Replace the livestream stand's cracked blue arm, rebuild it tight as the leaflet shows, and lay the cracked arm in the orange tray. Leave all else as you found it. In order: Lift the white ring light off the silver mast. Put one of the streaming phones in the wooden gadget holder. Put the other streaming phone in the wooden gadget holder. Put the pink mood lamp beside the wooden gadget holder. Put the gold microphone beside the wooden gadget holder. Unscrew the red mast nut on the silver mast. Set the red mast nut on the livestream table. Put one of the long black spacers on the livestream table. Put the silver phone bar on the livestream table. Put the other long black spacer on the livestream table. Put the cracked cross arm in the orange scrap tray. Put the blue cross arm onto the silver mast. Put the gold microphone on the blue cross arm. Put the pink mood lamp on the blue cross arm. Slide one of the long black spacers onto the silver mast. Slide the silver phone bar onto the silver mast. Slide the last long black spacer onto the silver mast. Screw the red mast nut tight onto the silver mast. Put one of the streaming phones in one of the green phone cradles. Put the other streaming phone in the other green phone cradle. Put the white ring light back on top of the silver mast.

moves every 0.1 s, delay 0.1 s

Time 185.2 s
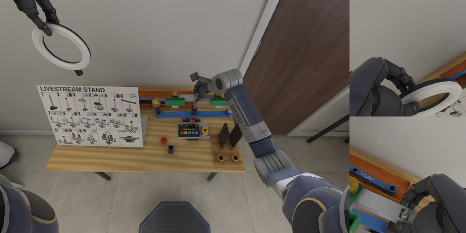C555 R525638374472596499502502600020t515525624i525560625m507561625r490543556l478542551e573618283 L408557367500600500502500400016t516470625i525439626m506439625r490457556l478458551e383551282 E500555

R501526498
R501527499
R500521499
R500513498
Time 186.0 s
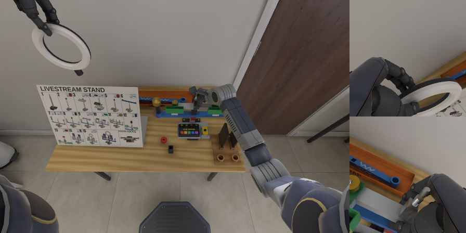C555 R525653374472596499502502600020t517525624i525560625m507560625r490543556l478542551e571622278 L408556367500600500502500400016t516470625i525439626m506439625r490457556l478458551e383551283 E500555

Rt502518495i498492498m499493497
Rt500502500i500499500m500499500
R500499499t500499500i500501500m500501500
R500497499t500498500i500502500m500502500
R501488498t501497500i500504500m500503500e505496505
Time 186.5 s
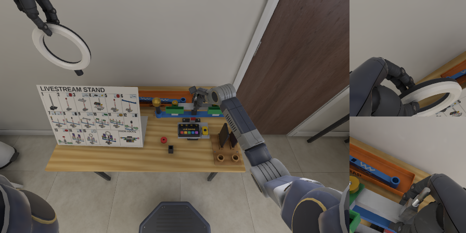C555 R525653374472596498502502600024t516523625i525562625m507562625r490543556l478542551e571622278 L408557367500600500502500400016t516470625i525439626m506439625r490457556l478458551e383551283 E500555

R502477499t500495500i500509500m500509500r500499502l500499501
R509467499t500488500i500516500m500517500r500497503l501498503
R515460497t499492500i499514500m499515500r500498506l501498506
R524458494500500499500r500499504l500499503
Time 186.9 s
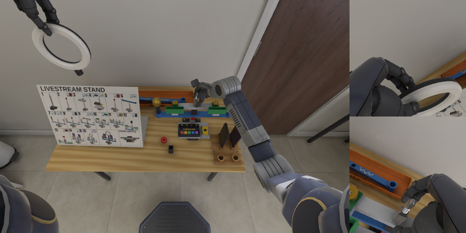C555 R527642374472596499502502600045t516515625i525575626m507575625r490541559l478540553e573620281 L408556367500600500502500400016t516470625i525439626m506439625r490457556l478458551e383551283 E500555

R526461489500500498500r500500503l500500502
R511470476500500496500t499500500r500500502l500500502
R491481463500499493500r500500502e502502494
R477490456500499492500r500500502
